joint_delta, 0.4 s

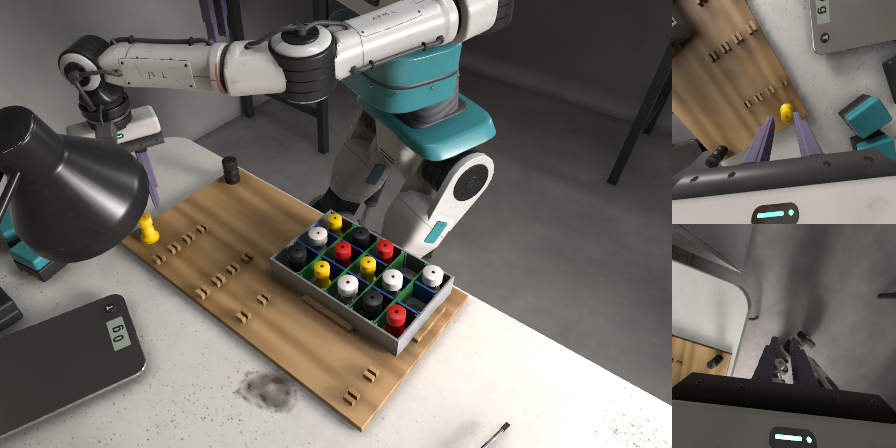R joints 88 69 -70 133 -78 104 -58, 319 -269 210, 0 0 -100, -84 -54 0, 24. L joints 84 5 -85 43 83 -89 -53, 604 78 93, -1 1 -100, 100 -2 -1, 35. Torso joints 308. Base. Camera 637 828 669, -36 -64 -68, -87 49 -1

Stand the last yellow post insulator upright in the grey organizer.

R500501500500500499499500 L493488499478493514490500 B500500500
